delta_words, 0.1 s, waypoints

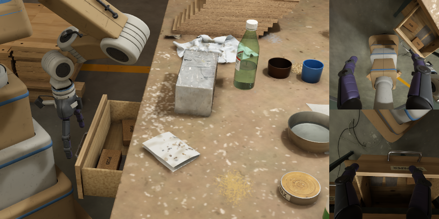R -237 843 1068, 11 99 -1, 11 0 99, 122, tips 0 -70 146, 0 69 147. L -276 576 1344, 0 100 0, 63 0 -78, 126, tips 0 75 146, 0 -74 147. Camera 962, 1 57 82, 100 -2 0

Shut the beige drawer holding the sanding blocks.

R left 1 down 37 away 2 tipleft 1 open 1t500499500i500500500 L down 1 near 1 tipaway 0
